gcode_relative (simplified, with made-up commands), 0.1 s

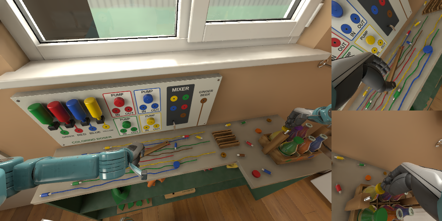R 587 -519 176, 1 0 -100, 98 -22 1, 0, tips 14 46 122, 22 49 124, 6 48 124. L 358 164 102, 0 0 -100, -100 0 0, 35, tips 15 -22 124, 21 -72 126, 4 -72 126. Base. Camera 124 14 642, 72 10 -69, 14 -99 0

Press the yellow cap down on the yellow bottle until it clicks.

T1 G91 G1 X0.2 Y-0.2 Z-2.1
T2 G91 G1 X0.0 Y0.0 Z0.0 A0.0 B0.0 C0.0 S35.1
